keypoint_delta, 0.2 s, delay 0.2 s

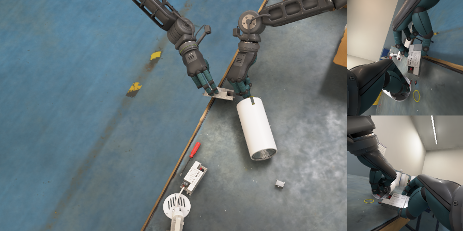R 26 1310 830, 45 67 -59, -3 -65 -76, 34, tips 16 22 124, 24 71 125, 7 71 125, -10 43 56. L 127 1311 806, 30 84 -45, 69 13 71, 0, tips 14 -41 126, 17 -50 125, 6 -44 72, -10 -41 64. Base. Camera 1352, -7 87 49, 100 8 0

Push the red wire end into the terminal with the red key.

R500500501499490488500510511t503527492i498485496m499487496r500499500 L499500506499501501499501501t501493498i501504499m500500500r500500500 B500500500
